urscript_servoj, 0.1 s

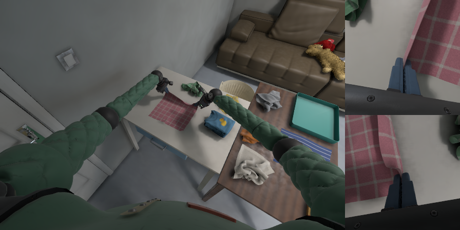R joints 40 24 -57 66 -114 48 -42, 900 -99 803, 28 48 -83, 90 -43 5, 2. L joints 47 13 -46 45 52 -58 80, 1006 137 815, 27 -29 -92, -85 37 -37, 2. Torso joints 938. Base. Head 6 53. Camera 143 6 1688, 59 6 -81, 10 -100 0
servoj([0.6968, 0.4253, -0.9926, 1.1516, -1.9877, 0.8449, -0.7345]) # right
rq_move(250) # right
servoj([0.8124, 0.2322, -0.8016, 0.7909, 0.9089, -1.0061, 1.4026]) # left
rq_move(251) # left
set_torso([0.938])
set_base([0.000, 0.000, 0.0000])
set_head([0.0985, 0.9294])

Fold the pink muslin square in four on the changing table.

servoj([0.6924, 0.4391, -0.9985, 1.1913, -2.0153, 0.8472, -0.6976]) # right
rq_move(242) # right
servoj([0.7958, 0.2553, -0.7974, 0.8466, 0.9050, -1.0172, 1.4231]) # left
rq_move(255) # left
set_base([0.000, 0.000, -0.0002])
